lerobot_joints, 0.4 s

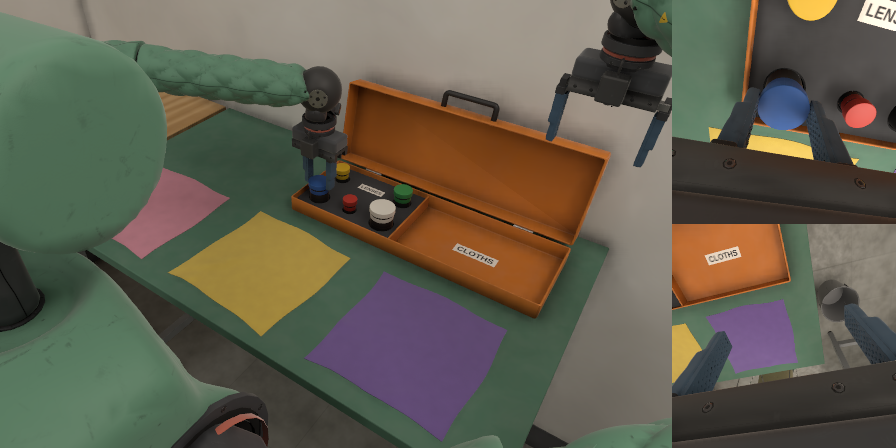R joints 116 51 -96 104 -71 100 -126, 732 -266 340, 0 0 -100, 0 -100 0, 110. L joints 96 50 -99 108 92 -85 57, 749 235 71, -1 0 -100, -1 -100 0, 46. Torso joints 530. Camera -16 -333 714, 64 44 -63, 57 -82 1
{"right_j1.pos": 116.2, "right_j2.pos": 51.2, "right_j3.pos": -96.2, "right_j4.pos": 104.2, "right_j5.pos": -70.9, "right_j6.pos": 99.6, "right_j7.pos": -126.2, "right_grip.pos": 100, "left_j1.pos": 95.7, "left_j2.pos": 50.2, "left_j3.pos": -98.9, "left_j4.pos": 108.3, "left_j5.pos": 91.8, "left_j6.pos": -84.6, "left_j7.pos": 57.5, "left_grip.pos": 42, "t1.pos": 530.3}

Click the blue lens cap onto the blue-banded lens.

{"right_j1.pos": 116.2, "right_j2.pos": 51.2, "right_j3.pos": -96.2, "right_j4.pos": 104.2, "right_j5.pos": -71.0, "right_j6.pos": 99.5, "right_j7.pos": -126.2, "right_grip.pos": 100, "left_j1.pos": 95.5, "left_j2.pos": 50.4, "left_j3.pos": -98.9, "left_j4.pos": 108.7, "left_j5.pos": 91.1, "left_j6.pos": -84.0, "left_j7.pos": 58.2, "left_grip.pos": 33, "t1.pos": 530.3}
